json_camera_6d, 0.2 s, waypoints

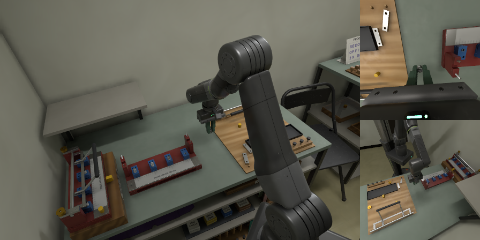R 144 46 1071, 10 77 63, -93 30 -22, 13. Base. Camera 851, -10 -77 -63
{"arm": {"position": [0.144, 0.046, 1.071], "rotation": [0.361, 0.563, -0.743, -0.927, 0.304, -0.220], "gripper": 0.013}, "base": [0.000, 0.000, 0.000]}

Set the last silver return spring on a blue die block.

{"arm": {"position": [0.088, 0.061, 1.041], "rotation": [0.363, 0.563, -0.742, -0.926, 0.304, -0.223], "gripper": 0.000}, "base": [0.000, 0.000, 0.000]}
